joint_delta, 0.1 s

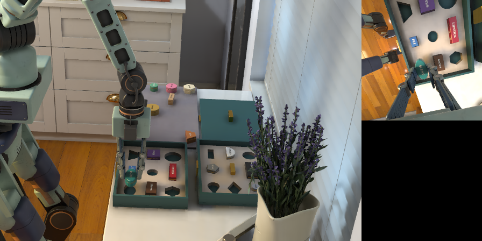R joints 46 37 25 128 -42 22 -77, 367 -148 80, 0 0 -100, 100 2 0, 31. Torso joints 392. Base. Camera 466 -1461 1015, 2 86 -51, 100 1 5

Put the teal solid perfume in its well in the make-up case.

R484519472496475479517496 B500500500
